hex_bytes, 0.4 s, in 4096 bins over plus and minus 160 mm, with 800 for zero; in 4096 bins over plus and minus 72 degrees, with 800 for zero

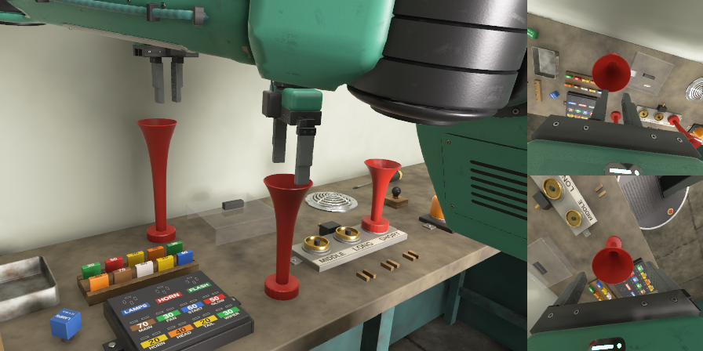R 48 183 636, -1 100 0, 26 0 -97, 104. L -179 108 819, 0 100 1, 76 0 65, 25. Base. Camera 412, 1 30 95, 100 -4 0

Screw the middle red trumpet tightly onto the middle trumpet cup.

8157D99567FA8118000E9800800800800800800C6A800800800
